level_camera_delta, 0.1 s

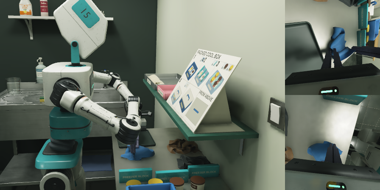R -41 611 1286, 0 100 0, -99 0 -14, 2. L -24 646 1411, 3 74 -67, 4 -67 -74, 10. Base. Camera 673, 0 24 97, 100 -1 0

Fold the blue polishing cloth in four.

R504494501500495500498 L500500500500500500495 B500500500
